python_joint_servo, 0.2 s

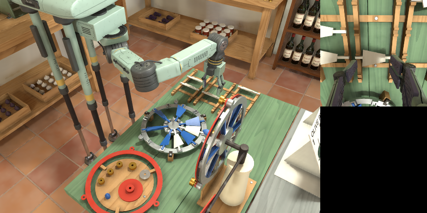R joints 35 102 -86 109 -78 91 -13, 665 165 75, 0 0 -100, 100 -4 0, 72. Torso joints 617. Base. Camera 1052 -776 907, -44 58 -69, 82 56 -5
arm.servo_j([0.606, 1.776, -1.496, 1.896, -1.353, 1.580, -0.234])
arm.gripper.move(0.072)
torso.move(0.617)
base.move(0.000, 0.000, 0.000)

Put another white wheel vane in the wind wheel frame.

arm.servo_j([0.609, 1.775, -1.495, 1.897, -1.354, 1.578, -0.234])
